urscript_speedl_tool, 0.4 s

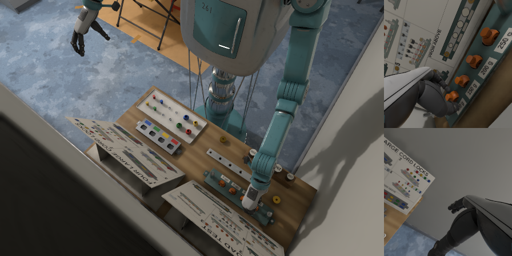R -384 633 699, 0 100 0, -74 0 -68, 96, tips 15 -12 123, 21 106 124, 4 106 125. L 230 939 153, 39 91 -15, 61 -13 78, 18, tips 15 -24 124, 15 -70 125, 6 -44 69. Base. Camera 974, -1 88 47, 100 1 0

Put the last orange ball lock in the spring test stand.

speedl(in_tool([0.000, 0.000, 0.000, 0.00, 0.00, 0.00]), a=5) # right
rq_move(0) # right
set_thumb([0.000, 0.000, 0.000]) # right
set_index([0.000, 0.000, 0.000]) # right
set_middle([0.000, 0.000, 0.000]) # right
speedl(in_tool([-0.013, 0.005, -0.027, 0.00, 0.00, 0.00]), a=5) # left
rq_move(201) # left
set_thumb([0.000, 0.000, 0.000]) # left
set_index([0.000, 0.004, 0.001]) # left
set_middle([0.000, 0.000, 0.006]) # left
set_base([0.000, 0.000, 0.000])
